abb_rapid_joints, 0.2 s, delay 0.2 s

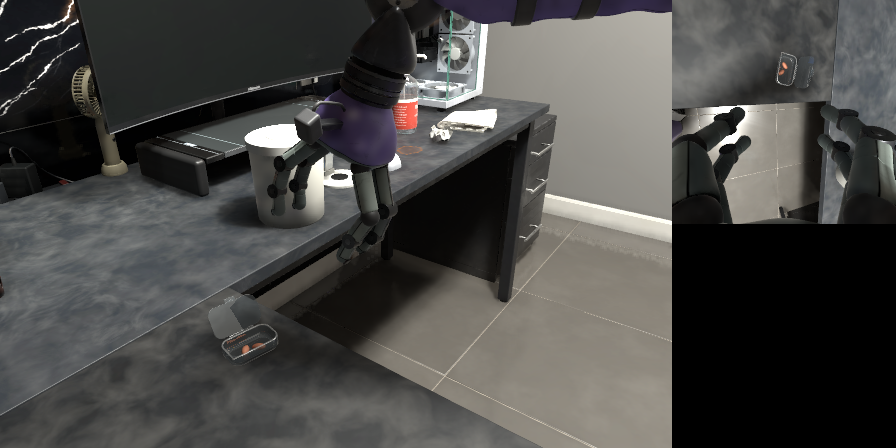R joints -63 36 13 58 -6 66 26, 284 628 151, 8 35 -94, 66 68 31, 81, tips 18 -49 147, 18 47 147, -18 47 147, -18 -48 147. Torso joints 292. Camera -225 648 399, 90 -6 -44, -9 -100 -4
MoveAbsJ [-62.7,36.2,13.0,57.8,-6.4,66.0,25.7], vmax, fine, tool0;
g_MoveTo 80.6;
Set_thumb [18.4,-49.1,146.9];
Set_index [18.4,47.5,147.0];
Set_middle [-18.4,47.5,147.0];
Set_ring [-18.4,-47.5,147.0];
Set_torso [291.6];

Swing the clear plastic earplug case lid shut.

MoveAbsJ [-70.3,45.3,7.6,50.4,-8.9,57.5,43.3], vmax, fine, tool0;
g_MoveTo 80.8;
Set_thumb [18.4,-48.7,147.3];
Set_index [18.4,48.6,147.0];
Set_middle [-18.4,48.6,147.0];
Set_ring [-18.4,-48.6,147.0];
